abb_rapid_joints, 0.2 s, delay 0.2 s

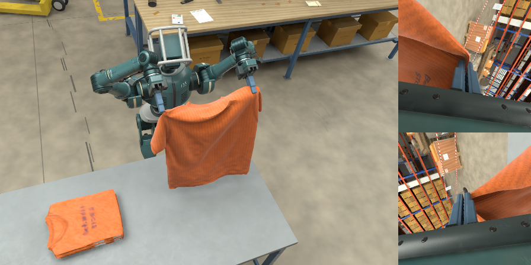R joints 146 30 -91 71 -92 87 -48, 521 -183 1533, 86 0 -51, -51 1 -86, 2. L joints 156 33 -108 72 -81 77 -52, 523 216 1533, 87 0 -50, 50 0 87, 3. Torso joints 436. Base. Camera 1332 -424 2407, -58 30 -76, 36 93 9
T_ROB_R: MoveAbsJ [146.0,29.8,-90.5,71.3,-92.3,86.9,-47.9], vmax, fine, tool0;
T_ROB_R: g_MoveTo 1.6;
T_ROB_L: MoveAbsJ [155.6,32.7,-107.5,72.1,-80.8,77.5,-52.5], vmax, fine, tool0;
T_ROB_L: g_MoveTo 2.7;
Set_torso [436.1];
Set_base [0.0,0.0,0.0];

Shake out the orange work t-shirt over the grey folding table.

T_ROB_R: g_MoveTo 0.4;
T_ROB_L: MoveAbsJ [155.6,32.7,-107.5,72.2,-80.8,77.4,-52.4], vmax, fine, tool0;
T_ROB_L: g_MoveTo 0.3;
